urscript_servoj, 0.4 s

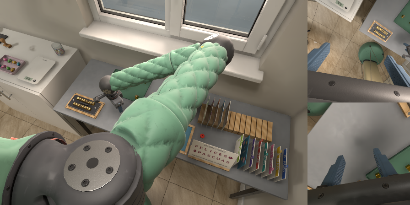R joints 75 32 -118 113 61 -64 -41, 558 -56 874, 0 0 -100, 74 67 0, 57. L joints 114 69 -100 112 102 -98 43, 678 425 1416, 0 0 -100, 0 -100 0, 110. Torso joints 914. Base. Camera 46 -337 1783, 51 7 -85, 7 -100 -4
servoj([1.3057, 0.5579, -2.0569, 1.9743, 1.0603, -1.1091, -0.7117]) # right
rq_move(122) # right
servoj([1.9955, 1.2030, -1.7513, 1.9596, 1.7874, -1.7091, 0.7582]) # left
rq_move(0) # left
set_torso([0.914])
set_base([0.000, 0.000, 0.0000])

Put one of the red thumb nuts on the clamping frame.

servoj([1.2877, 0.7883, -2.0738, 2.0798, 0.9880, -1.0919, -0.5298]) # right
servoj([1.9953, 1.2036, -1.7515, 1.9571, 1.7876, -1.7099, 0.7552]) # left
set_base([0.000, 0.000, -0.0004])
